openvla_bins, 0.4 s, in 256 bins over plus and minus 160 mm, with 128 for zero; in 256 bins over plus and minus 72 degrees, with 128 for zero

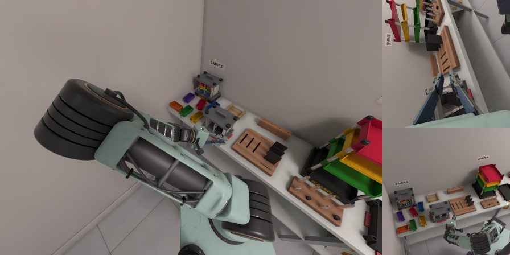R 164 67 666, 87 15 47, -37 83 43, 18. Base. Camera 647, 0 -63 -78

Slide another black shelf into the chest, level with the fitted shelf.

174 136 85 98 105 147 33 128 128 128
